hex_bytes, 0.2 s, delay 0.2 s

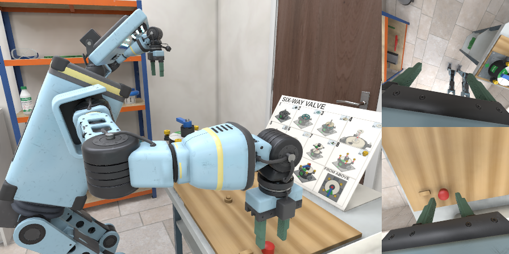R 164 391 462, 1 100 1, 92 -1 39, 48. L -187 96 1413, 0 100 0, 48 0 -88, 110. Base. Camera 442, -1 28 96, 100 3 0

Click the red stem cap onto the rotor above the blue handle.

7FC80285F800800800907800800800800800800000800800800
